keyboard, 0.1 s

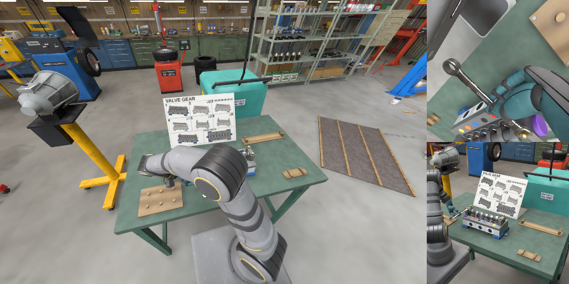R -47 525 323, 97 13 23, -14 99 1, 0, tips 12 33 105, 19 45 105, 5 45 105. Base. Camera 652, 0 70 72, 100 0 0

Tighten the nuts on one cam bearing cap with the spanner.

> a5 f1 e4
